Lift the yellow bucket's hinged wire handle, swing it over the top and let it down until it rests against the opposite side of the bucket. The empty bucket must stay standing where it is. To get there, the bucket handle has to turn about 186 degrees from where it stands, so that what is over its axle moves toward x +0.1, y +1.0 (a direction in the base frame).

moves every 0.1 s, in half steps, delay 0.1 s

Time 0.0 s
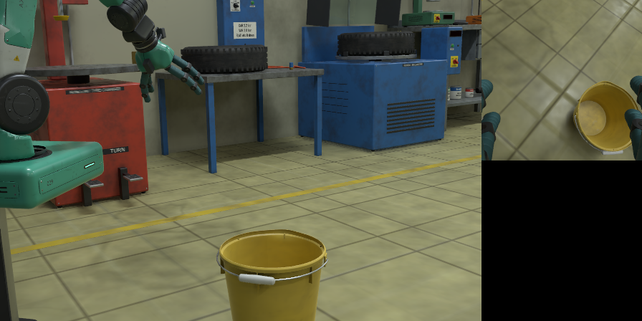C512 R455529612531577556594486467126t518426647i518574647m482574647r482426647e397430536

hold
R500504500
R500516500e500516500
R500532500e500534500
R500546500e500546500
R500556500e505548505
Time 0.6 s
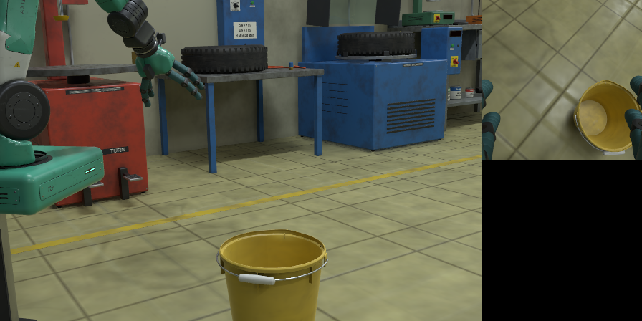C512 R455534612531577556594486467126t518426647i518574647m482574647r482426647e397435536

R500558500e507548507
R500550500e504546503
R500542500e498544500
R500542500e498544500
R500544500e500544500
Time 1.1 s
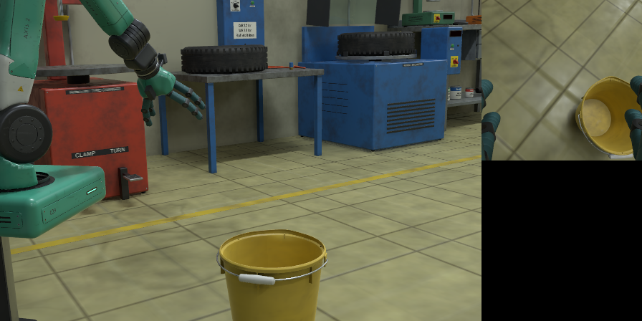C512 R455547612531577556594486467126t518426647i518574647m482574647r482426647e398447537

R500544500e500544500
R500544500e500544500
R500536500e495544495
R500522500e493534493
hold
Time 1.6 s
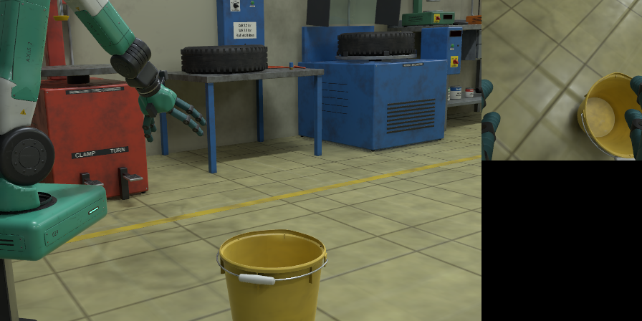C512 R455556612531577556594486467126t518426647i518574647m482574647r482426647e397457536

hold
R500500500
hold
hold
R509508485498514500500t500505500i500494500m500494500r500506500
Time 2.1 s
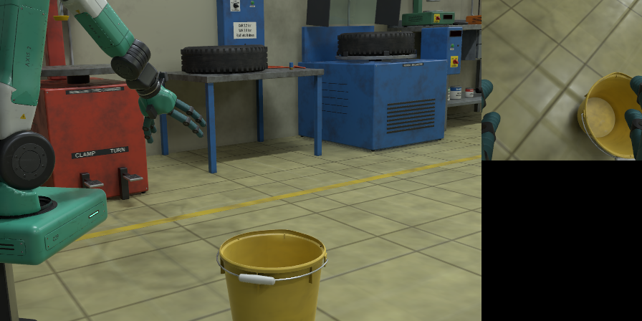C512 R455556612531577556594486467126t518426647i518574647m482574647r482426647e397457536

R518514471496528499500t500512500i500488500m500488500r500512500
R527520456493536497500t500511500i500489500m500489500r500511500
R532526447489536494500t500509499i500490499m500490499r500510499
R538532440491538494500t500506500i500489500m500489500r500511500
R542534437496540499500t500505500i500489500m500489500r500511500
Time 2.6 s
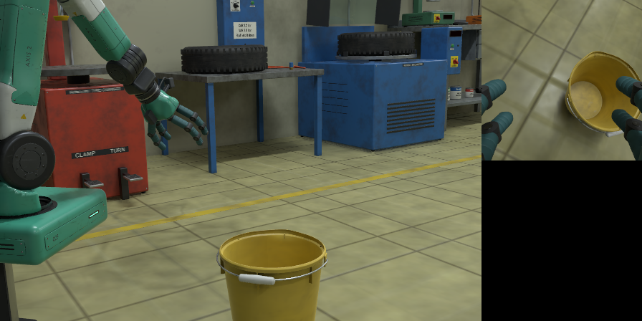C512 R462561601546579540581481444099t518441647i518556647m482556647r482443647e397458537

R542534437500542500500t500506500i500488500m500488500r500512500
R543538435500542500500t500507500i500489500m500489500r500511500
R542540437500542500500t500508500i500488500m500488500r500512500
R544540437500542498500t500509500i500488500m500488500r500512500
R542542439500542498500t500509500i500488500m500488500r500512500
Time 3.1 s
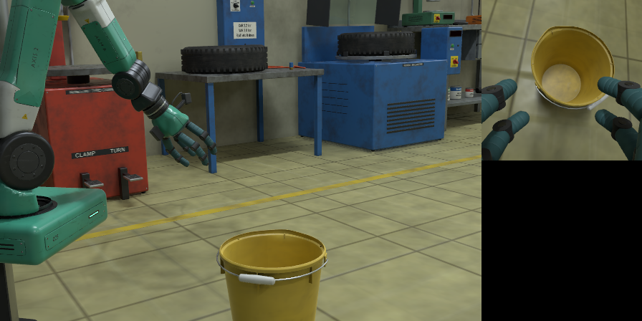C512 R473570585558579522556482419070t518453647i518539647m482539647r482461647e404459541

R542544439503542496500t500509500i500495500m500495500r500505500
R544544441505540497500t500510500i500496500m500496500r500504500
R543546443505540495500t500504500
R543550443505540495500t500507499i500485497m500485497r500515497
R541554447507538493500t500505500i500499500m500499500r500501500
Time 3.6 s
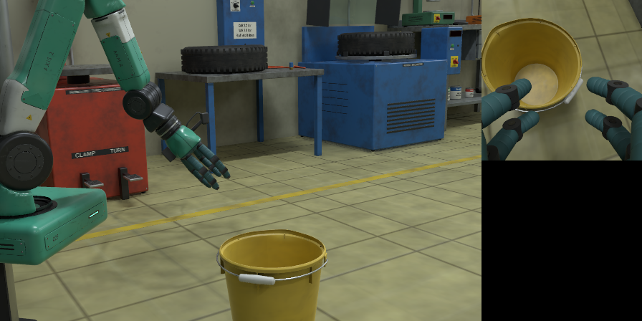C512 R484582569564576504524484404048t518465647i518528646m482528646r482472646e418465548

R540556448510536492500t500505500
R539558452512536492500i500506501m500506501r500494501
R539562456516534491500
R538568462518532491500
R534574470520530492500
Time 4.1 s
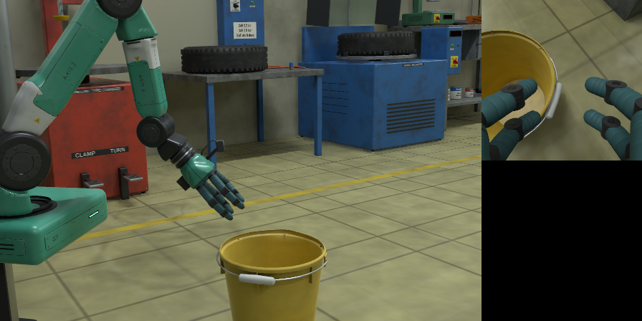C512 R494597557569572492494495400045t518470647i518530647m482530647r482470647e437477554

R531576477522530490500
R525574488527526489500
R517568495530522489500
R512556502532520490500
R505542505532516490500
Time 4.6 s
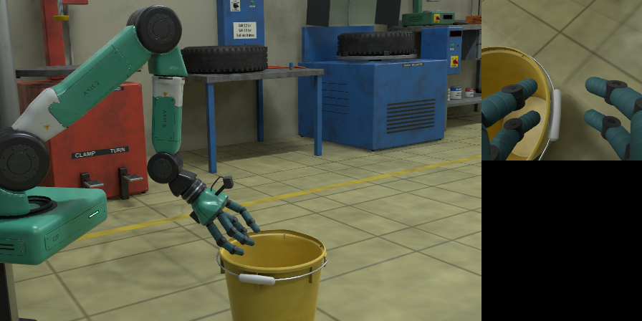C512 R500614554573568493473519406045t518470647i518531647m482531647r482469647e455495559

R503524507521510494500
R500508502
hold
R500502500500500500500
R500500500
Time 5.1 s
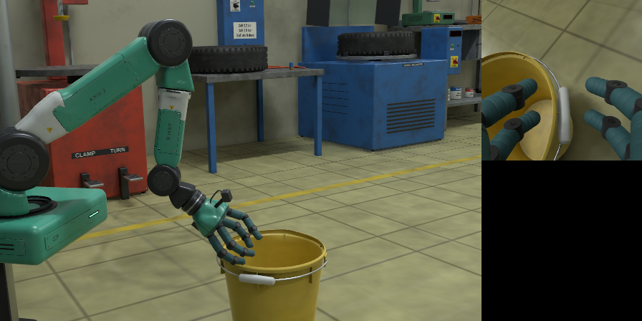C512 R500617555574567497470529409045t518470647i518531647m482531647r482469647e458499560

hold
R499514504
R501540516
R501564525
R503574529
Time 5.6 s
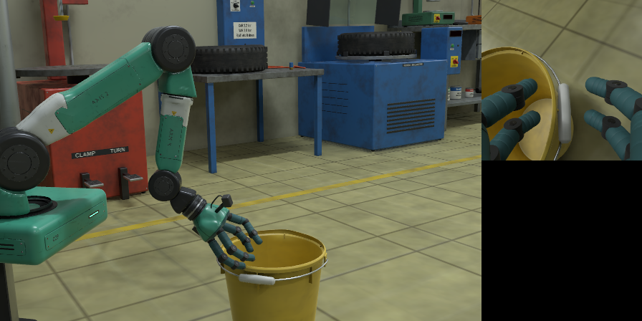C512 R500623558574567497470529409045t518470647i518531647m482531647r482469647e460506564

R503570525
R505558519
R507542518
R507530520
R505518517
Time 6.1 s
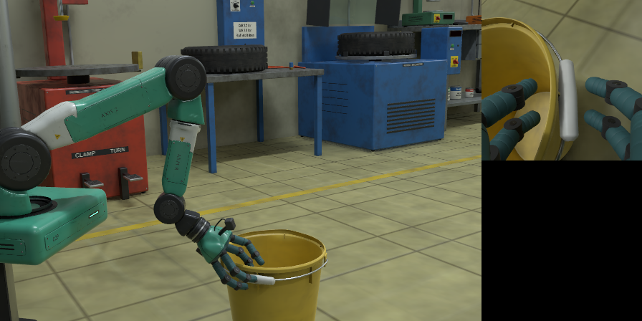C512 R502637563574567496470529409045t518470647i518531647m482531647r482469647e463520571

hold
hold
hold
R502486500
R502474502
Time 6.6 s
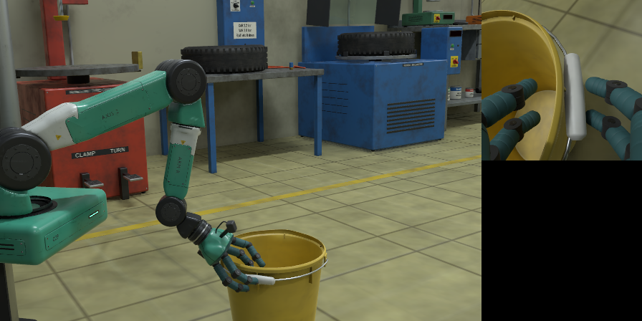C512 R502637564574567497470529409045t518470647i518531647m482531647r482469647e463520571

R500458502
R500450502498500500500
R503434507496500501500
R505424515493500503500m500498500
R511414528489502504500
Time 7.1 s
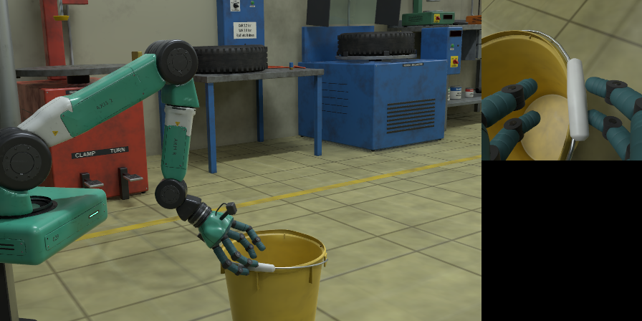C512 R502623566574567495469527409045t518470647i518531647m482532647r482469647e456506569

R514408543485502503500
R521410561481500505500
R525416574479500506500m500497499
R531430587478500508500
R532444600478500508500
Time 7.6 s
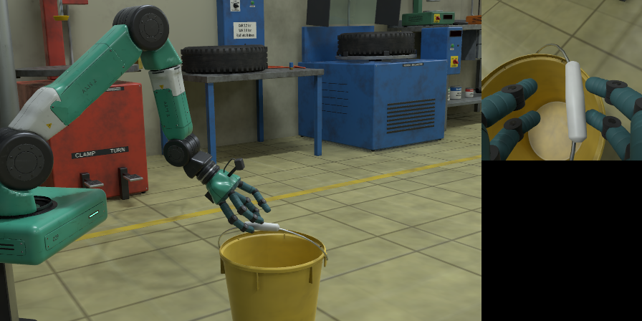C512 R508602581571569484468511406045t518470647i518531647m482530646r482469647e441490571

R535464608480500508500
R536486613480500508500
R536514611480500507500
R535538606479500506500m500500501
R533558598479498506500m500501500
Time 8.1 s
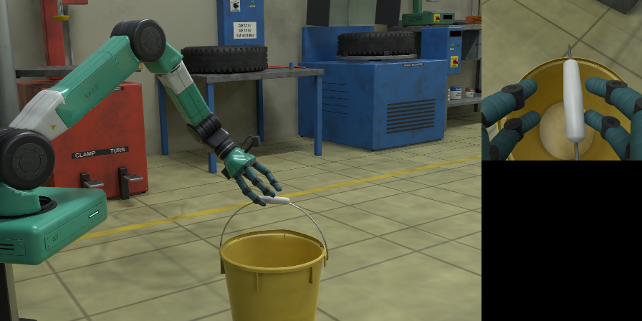C512 R517601608566569471467492406045t518470647i518531647m482529646r482469647e440503586

R529570587478498508500m500501500
R523580573480498507500
R521586561481500505500
R514584543485500503500
R511576528489498502500
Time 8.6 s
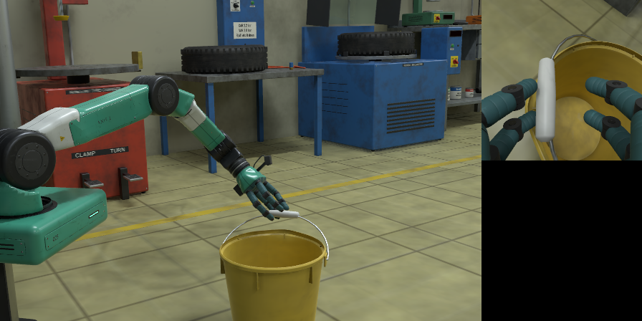C512 R522621624562567459468474409045t518470647i518531647m482530646r482469647e444538599

R507564516496498501500r500501500
R504556509498498500500
R501546504498500500500
R502540502
R502534502
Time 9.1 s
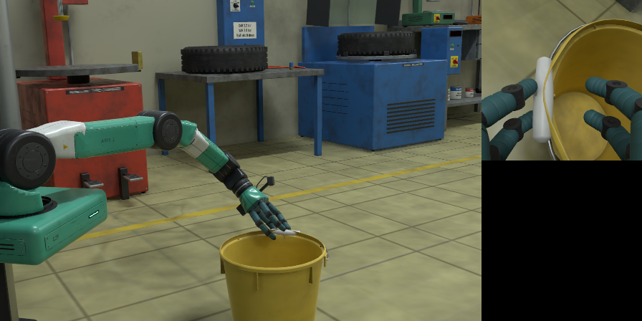C512 R523634627561566457469470410045t518470647i518531647m482530646r482469647e444556601

R502526502r500501499
R500516502
R500506500
hold
Rr500499501
hold
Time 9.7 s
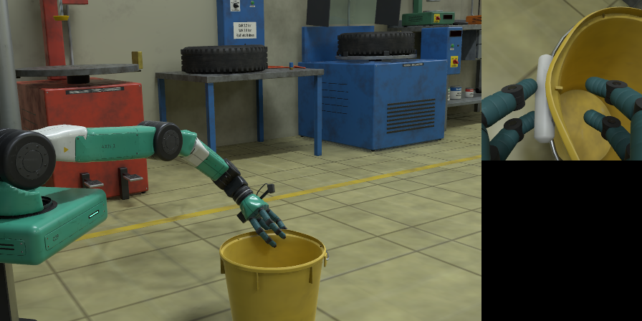C512 R523638627562566457469470410045t518470647i518531647m482530646r482469646e444560601

R501496504t500486500i500512500m500512500r500488500
R506490513t500471499i500524500m500524500r500476500
R507478520t500466499i500533500m500534500r500467500
R505464519502500500500t500473500i500532499m500532500r500469500
R505442517504500499500t500486501i500521499m500521499r500479499
R507422516509500496500t500494501
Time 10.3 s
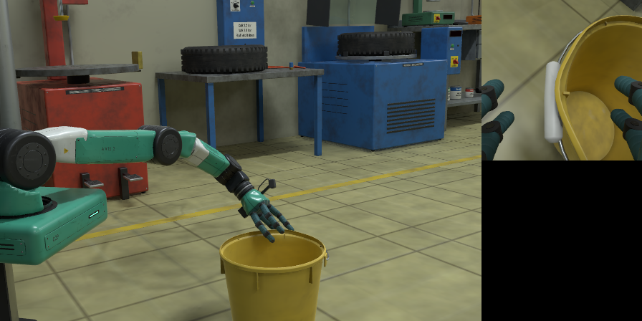C512 R524632630561567458469471409122t518430647i518569647m482569647r482432647e443560601

R505408515513500496500t500496500
R504396513513500496500
R502400509513500496500t500500499
R502410502513500496500
R500436500511500496500
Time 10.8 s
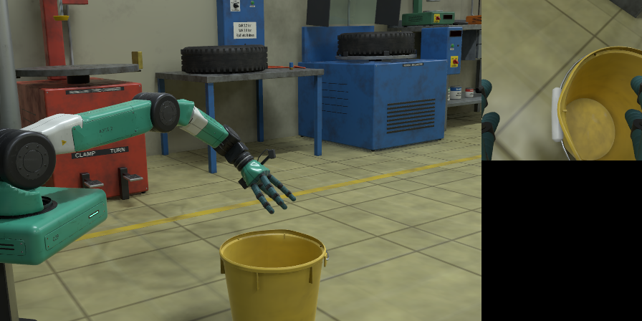C512 R525609634564568465469482407126t518426647i518574647m482574646r482426647e443535600

R500468498
hold
R500500500
hold
hold
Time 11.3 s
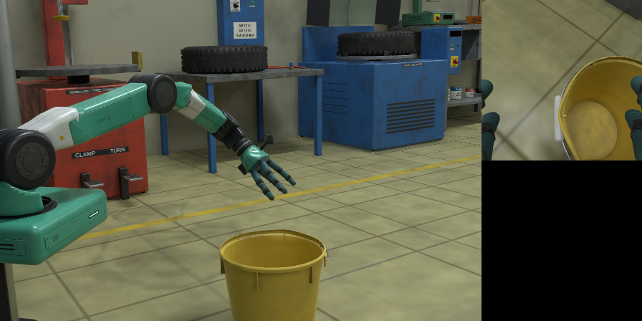C512 R525603633565569467468486406126t518426646i518574647m482574646r482426647e442530599

hold
hold
hold
hold
hold
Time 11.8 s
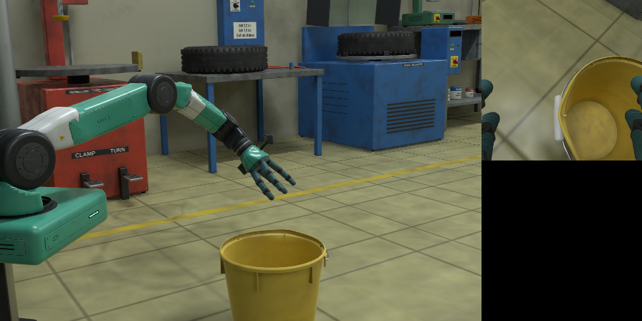C512 R525603633565569467468485406126t518426646i518574647m482574646r482426647e442530599

done
